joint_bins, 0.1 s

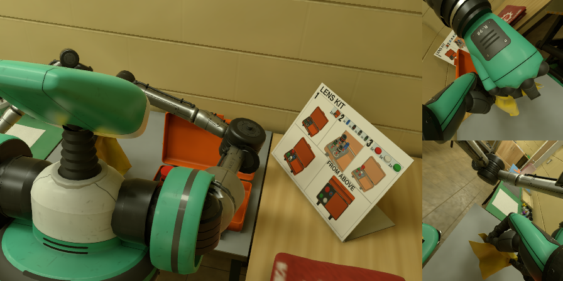R joints 95 14 -75 103 89 -70 -1, 375 148 206, 0 -4 -100, 2 100 -4, 0, tips 13 49 123, 21 45 124, 4 57 128, -12 46 122, -27 49 109. L joints 64 41 -32 103 93 -100 -40, 468 144 203, 0 4 -100, 3 100 4, 0, tips 15 -52 119, 22 -59 127, 4 -49 123, -12 -48 122, -28 -50 109. Torso joints 206. Base. Camera -478 -336 950, 78 14 -60, 21 -98 5

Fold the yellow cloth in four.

130 117 126 123 124 129 135 0 128 128 128 128 128 128 128 128 128 128 128 128 128 128 128 120 139 136 135 135 128 124 0 128 128 128 128 128 128 128 128 128 128 128 128 128 128 128 128 128 128 128
